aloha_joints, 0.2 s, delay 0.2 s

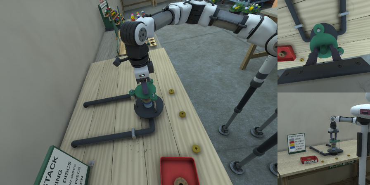R joints 30 106 -85 88 106 -95 47, 767 149 175, 1 0 -100, 22 -98 0, 40. Torso joints 568. Base. Camera 673 526 534, 23 -68 -70, -97 -14 -19
[0.525, 1.855, -1.478, 1.537, 1.849, -1.665, 0.821, 0.36, 0.568, 0.000, 0.000, 0.000]

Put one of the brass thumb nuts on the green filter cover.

[0.549, 1.905, -1.422, 1.525, 1.899, -1.721, 0.810, 0.40, 0.569, 0.000, 0.000, 0.000]
